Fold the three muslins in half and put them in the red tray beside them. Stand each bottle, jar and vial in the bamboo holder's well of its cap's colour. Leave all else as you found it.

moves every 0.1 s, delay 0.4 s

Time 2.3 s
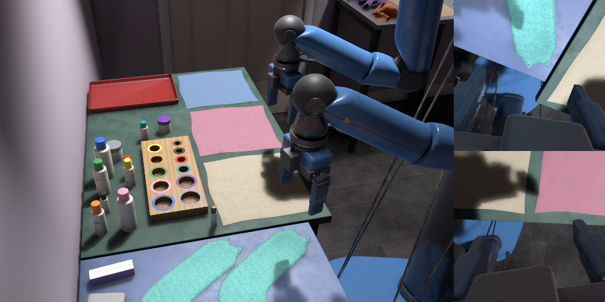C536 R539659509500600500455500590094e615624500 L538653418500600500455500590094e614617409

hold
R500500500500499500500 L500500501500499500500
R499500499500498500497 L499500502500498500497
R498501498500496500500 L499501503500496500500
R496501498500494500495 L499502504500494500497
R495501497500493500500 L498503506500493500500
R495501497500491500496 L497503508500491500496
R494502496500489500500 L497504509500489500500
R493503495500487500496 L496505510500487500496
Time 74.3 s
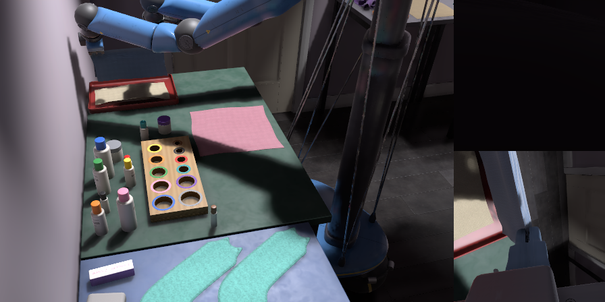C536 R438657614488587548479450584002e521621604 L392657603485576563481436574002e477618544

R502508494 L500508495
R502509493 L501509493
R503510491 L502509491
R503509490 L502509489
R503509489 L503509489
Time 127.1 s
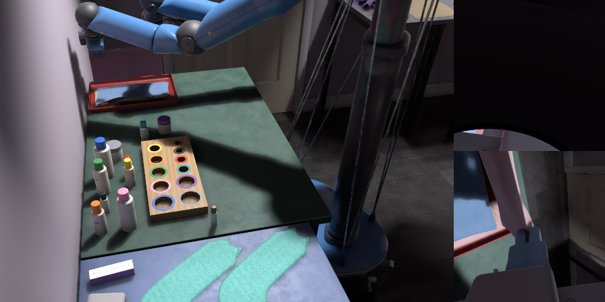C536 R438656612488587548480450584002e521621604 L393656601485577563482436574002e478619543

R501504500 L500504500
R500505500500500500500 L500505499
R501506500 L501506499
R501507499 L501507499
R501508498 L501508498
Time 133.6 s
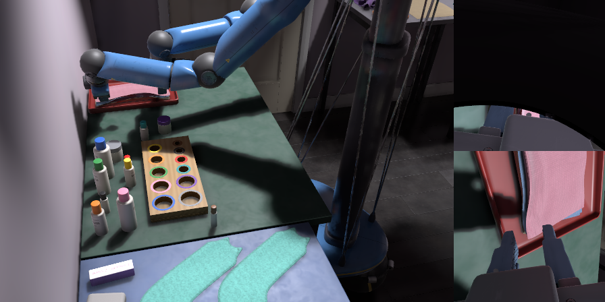C536 R447677578488587549480450584030e524616586 L401677567485576563482436574030e490635526

R528496522489500505500 L510498509489500497500
R531496523488499505500 L511498509487500497494
R532496525488498506500 L512498510486500496500
R534498527488498506500 L513499510487500496500
R534499528488498507500 L513500509487500497500
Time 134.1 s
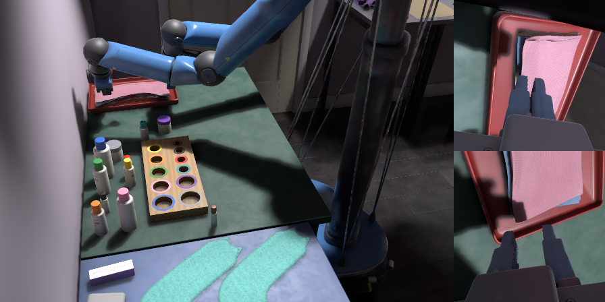C536 R455675584484592537481461590030e536634596 L404676570487585552481447582007e490635530

R534500528489498507500 L514501508487500497500
R534501528490498507500 L514502509488500497500
R533502528490498508500 L514505508488500497500
R533503528490498508500 L515506508489500497500
R531503526492497508500 L514506507490500497500
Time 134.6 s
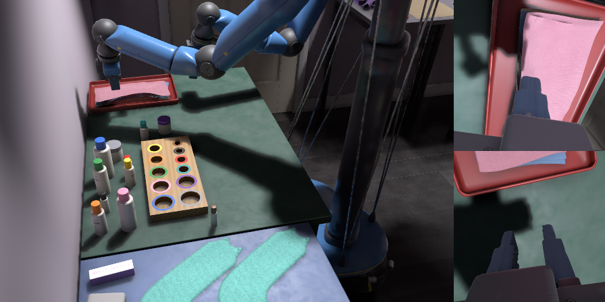C536 R473674598472595514482480596030e559651612 L410675575493595529478470593000e491634538

R527503523494497507500 L512507505491500498500
R521503518495498506500 L510506504493500499500
R514503512496499504500 L507505503495500499500
R508502507498500502500 L504503501497500499500
hold
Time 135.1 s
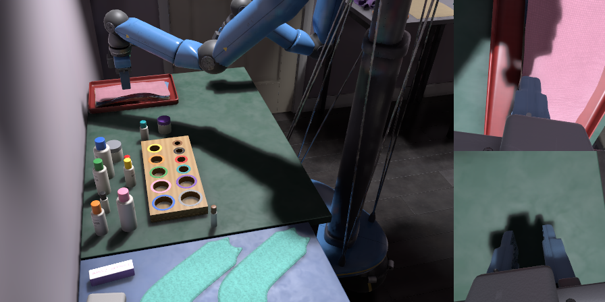C536 R491675613458590495479496598030e587658622 L418678579498600508477492597000e492634545

hold
R500500500
hold
L500501500
L500504500
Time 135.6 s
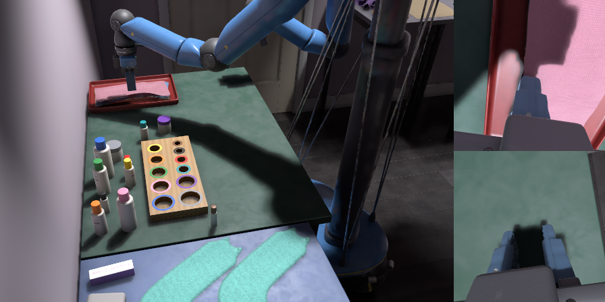C536 R498676619452587488477500597030e600658622 L421680580500600499477500597000e493634548

L500507499501500500500
L501509498
L501509498
L501508498
L501507497
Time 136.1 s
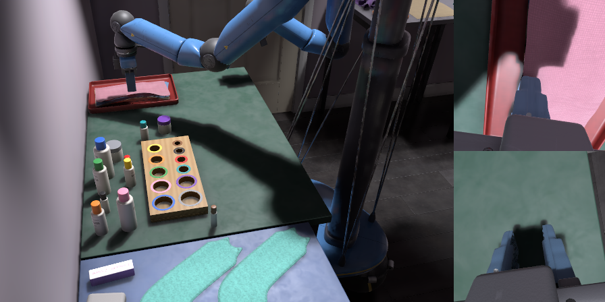C536 R498676619452587489477500597030e599658622 L421682580500600500477500597000e493634548

L501507497
L500506498
L500505499
L500504499
L501504499
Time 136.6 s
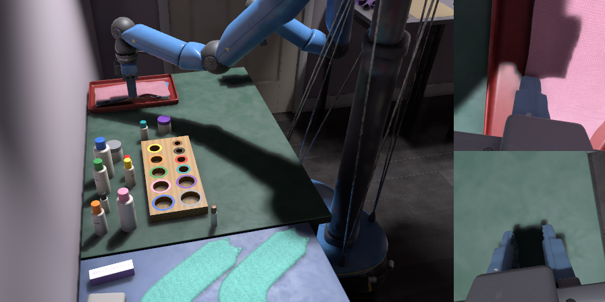C536 R498676619452587489477500597030e599658622 L422686579500600500477500597000e495635547

hold
hold
hold
hold
L500503499
L500502499
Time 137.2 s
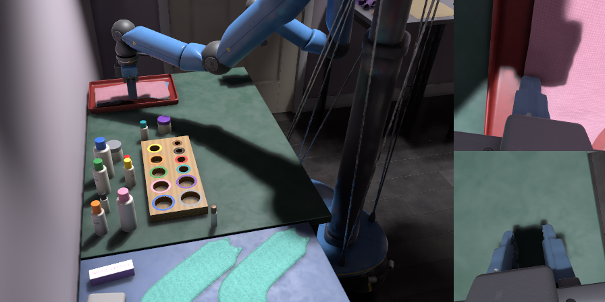C536 R499676619452587489477500597030e599658622 L422687579500600501477499597000e495635547

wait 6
L500503499
hold
L500502499
hold
hold
L500503500
L500503500
hold
hold
R499499500 L500501499
R500494500e500495500 L500496499e500494500
R500487500e501487500 L500489500e500487500
R500481500e500481500 L500481500e499480500
R500476500e499479500 L501475500e499478500
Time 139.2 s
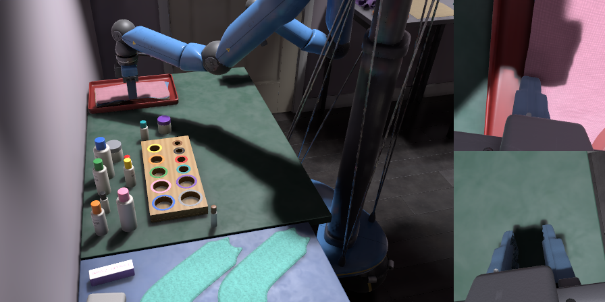C536 R499676619452587489477500597030e599658622 L422687579500600501477499597000e495635547

R501472500e498479500 L501472500500500500500e499477500
R501475500e499479500 L500476500e499478500
R500480500e500479500 L499479500e499479500
R499481500e501480500 L500481500e500480500
R500479500e500480500 L500479500e500480500
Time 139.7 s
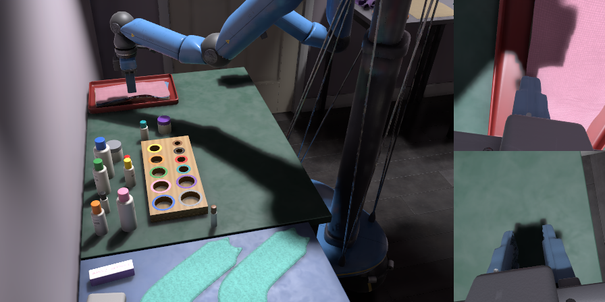C536 R498668619452587489477500597030e599650622 L422680579500600500477500597000e495628547

R500480500e500480500 L500480500e500480500
R500480500e501480500 L500480500e500480500
R500480500e501480500 L501480500e500480500
R500480500e501480500 L500479500e500479500
R500483500e502479500 L500483500e500480500
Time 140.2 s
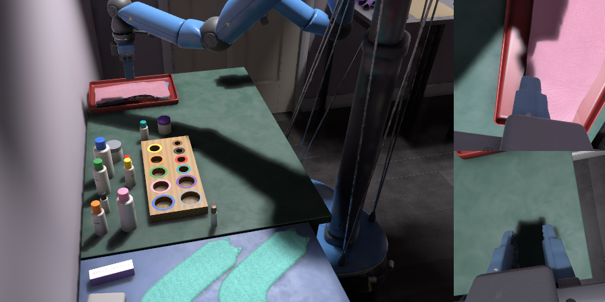C536 R498655619452587489477500597030e599639622 L422667579500600500477500597000e495617547

R500488500e504481500 L500489500e500482500
hold
L501499500
L500499500
hold
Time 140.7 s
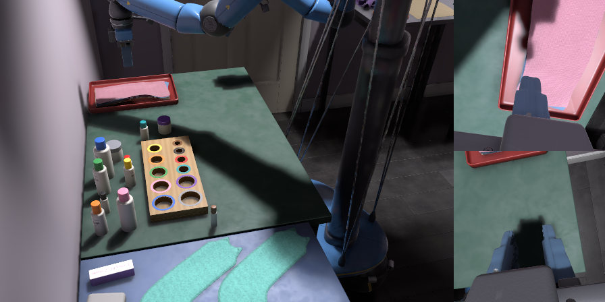C536 R498645619452587489477500597030e599628622 L422657579500600500477500597000e495605547

hold
L503500494500500500540
L507500488499500501540
L511501480499500503540
L515503473499500503540
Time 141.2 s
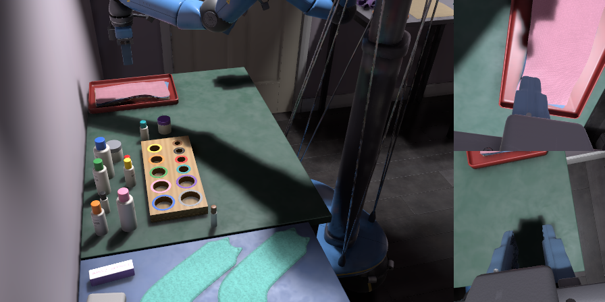C536 R498644619452587489477500597030e599625622 L422656579500600500477500597000e495603547

L519506468499500503540
L521508465499500504500
L523509465499500504500
L523510466499500504500
L523512468499500503500
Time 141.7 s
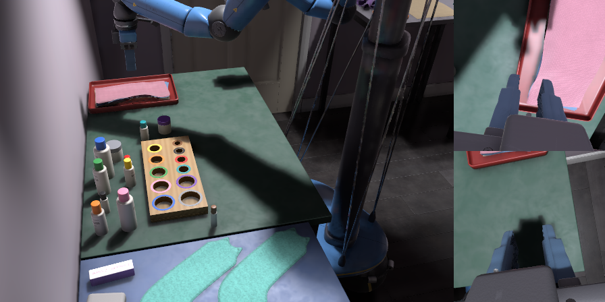C536 R498643620452587489477500597030e599625622 L426656570497600499477500597031e501609542

L524514469498500503500
L524517470498500503500
L524519472499500503500
L523519475499500503500
L520518480
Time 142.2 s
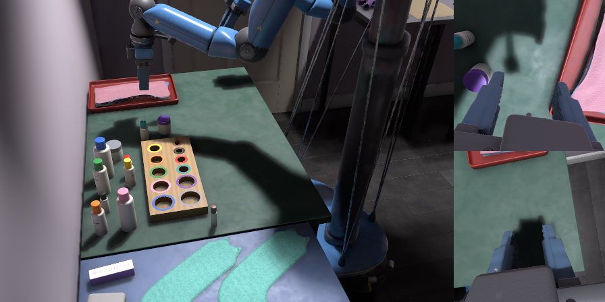C536 R498643619452587489477500597030e599625622 L438662552490599498477499597056e519620531

L515514486500500501500
R500500500 L510509491500500501500
L504504496
L501501499
L500500500
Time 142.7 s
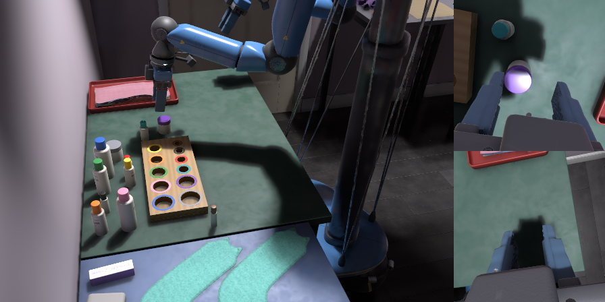C536 R498643619452587489477500597030e599625622 L451672537484599496477500597056e538625525

hold
L500500500
L500503500
L500507500
L500511501
L500514501
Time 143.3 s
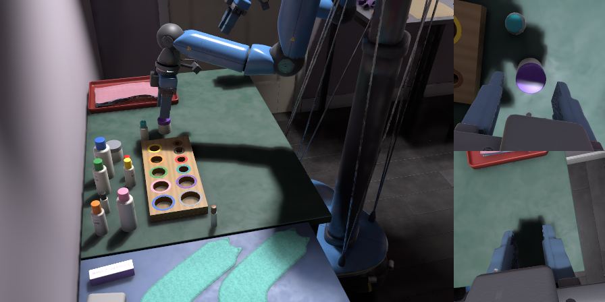C536 R498643619452587489477500597030e599625622 L453674535483599496477500597056e541625524

L499515501
L500515501500499500500
L500511501
L500508501
hold
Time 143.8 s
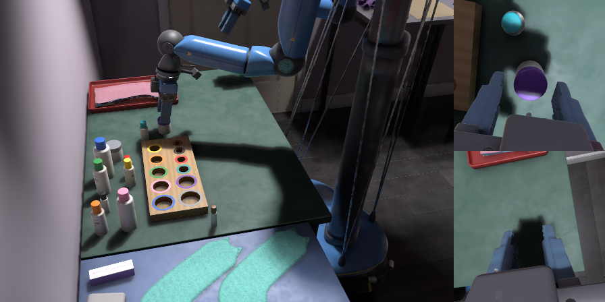C536 R498643619452587489477500597030e599625622 L453680535484599496477500597056e542625524

L500501500
L500500500500500501497
hold
hold
hold
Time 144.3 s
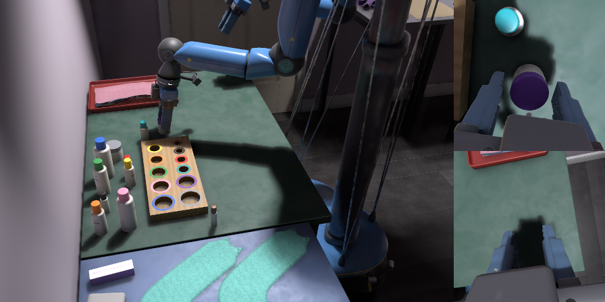C536 R498643619452587489477500597030e599625622 L453685536484599496476500597056e541625524

L500500500500500500497
hold
L500500500500500500497
hold
L500499500500500500497
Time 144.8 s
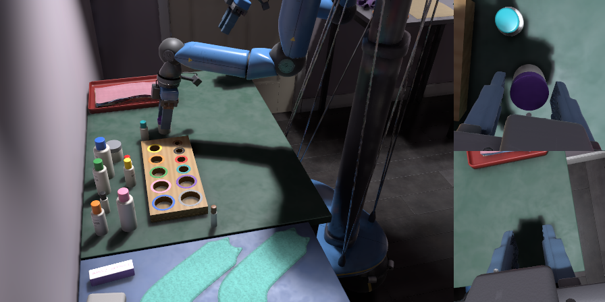C536 R498643619452587489477500597030e599625622 L453685536483598496476500597050e542625524

hold
L500499500500500500497
L500500500
L500500500500500500497
hold
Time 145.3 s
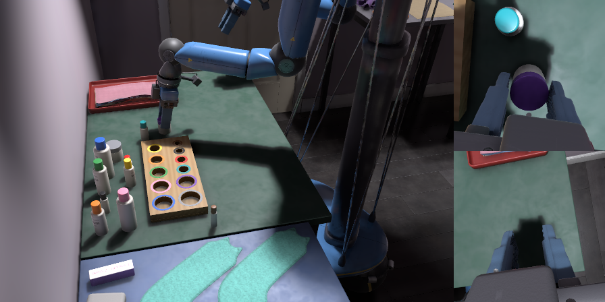C536 R498643619452587489477500597030e599625622 L453685536483598496476500597044e542625524

L500500500499500500497
hold
L500500500500500500497
hold
L500500499500500500497
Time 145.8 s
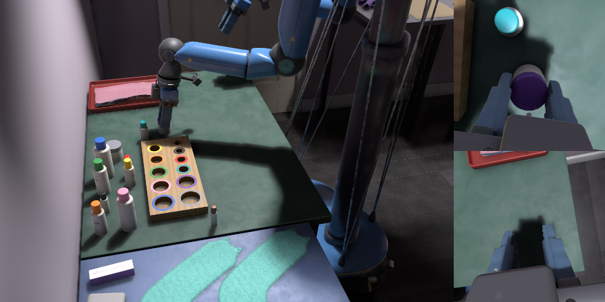C536 R498643619452587489477500597030e599625622 L453685536483598496476500597040e542625524

hold
L500500500
L500499500
L500497500
L500493500
L500489500
L501486500
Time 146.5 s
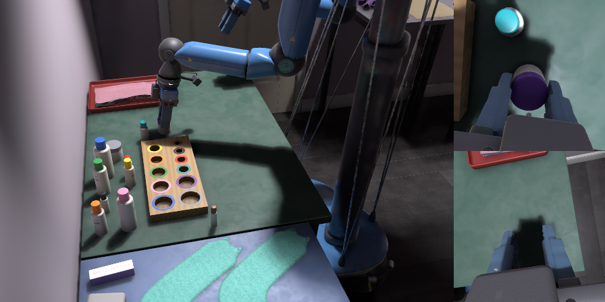C536 R498643619452587489477500597030e599625622 L453685536483598495476500597039e542625524

L501481496
L503480490
L507485480
L510491471
L511496467
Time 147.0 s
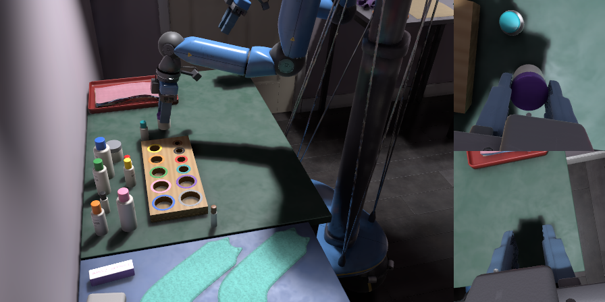C536 R498643619452587489477500597030e599625622 L453679535483598495476500597039e542625524

L511499465
L513500462
L513500460
L513499460
L514500459
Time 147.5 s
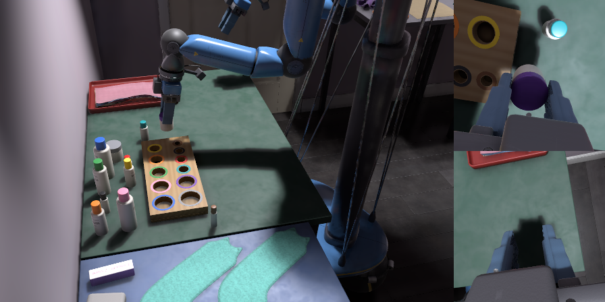C536 R498643619452587489477500597030e599625622 L457673522483598496476500597039e546626523

L514500459
L513499459
L512499460
L512500462
L512500464
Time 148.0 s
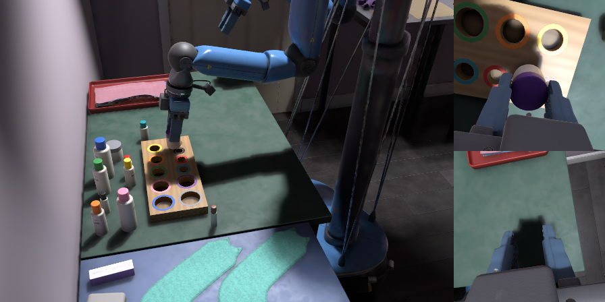C536 R498643619452587489477500597030e599625622 L465674500483598496476500597039e551626523

L511499467
L509500473
L507502478
L505504483
L504506488
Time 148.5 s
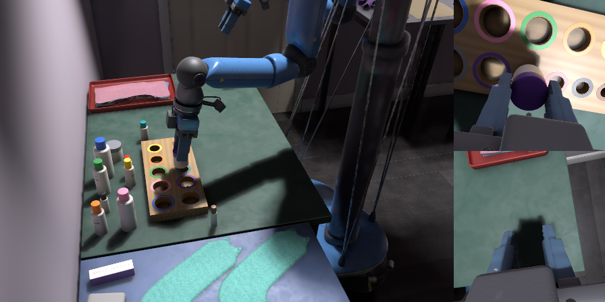C536 R498643619452587489477500597030e599625622 L471673479483598496476500597039e549626522

L503506492
L502504495
hold
hold
L500499500
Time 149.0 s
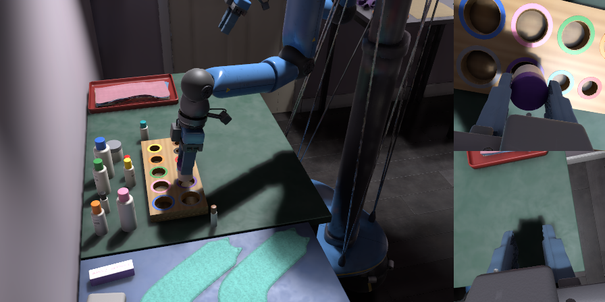C536 R498643619452587489477500597030e599625622 L474676469483598496476500597039e547626521

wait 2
L500500501
L501501502
L501502502
hold
L500502500
L500503500
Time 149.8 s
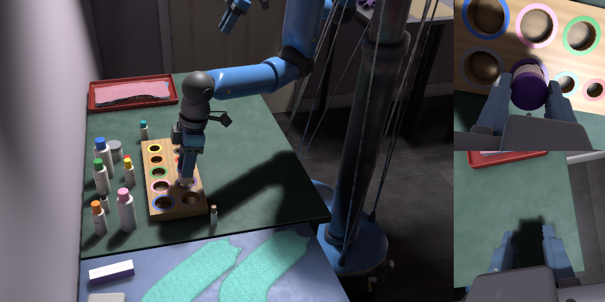C536 R498643619452587489477500597030e599625622 L475677468483598495476500597039e547625520

L500504500
L500505500
L501505500
L500505500
L500505500
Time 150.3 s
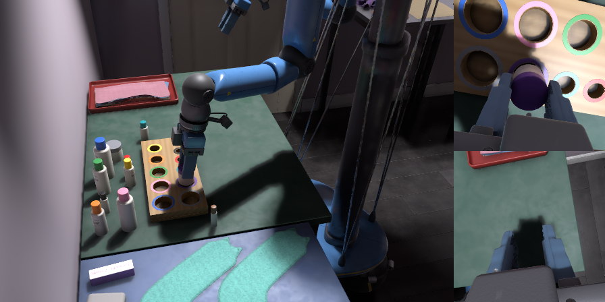C536 R498643619452587489477500597030e599625622 L475678468483598495476500597039e547626521

L500505500
L501505500
L500505500
L500504500
L500500500
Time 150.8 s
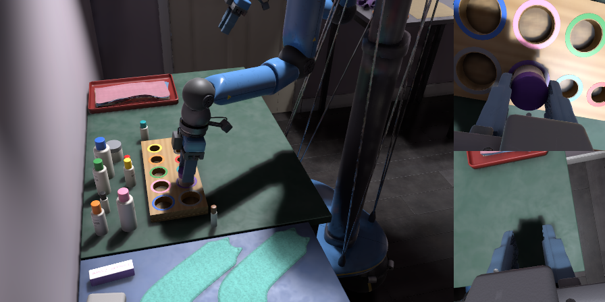C536 R498643619452587489477500597030e599625622 L475681468483598495476500597039e547626521

hold
hold
hold
hold
hold
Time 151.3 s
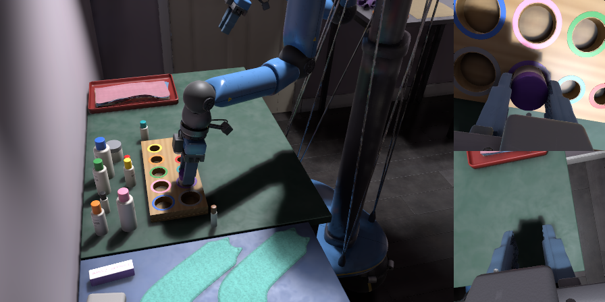C536 R498643619452587489477500597030e599625622 L475683468483598496476500597039e547626521

L500500500500500500510
hold
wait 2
L500499500
L500497500
L500493500
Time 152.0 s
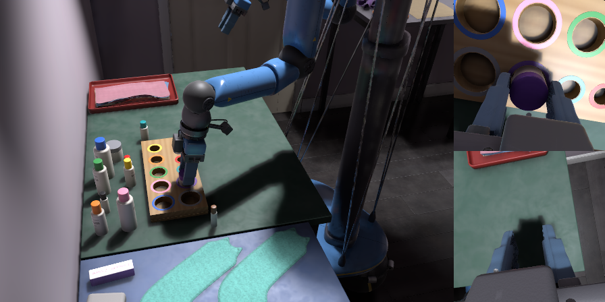C536 R498643619452587489477500597030e599625622 L475683468483598496476500597049e547626521

L500488500
L500484499
L503480493
L508477485500500500497
L514483475
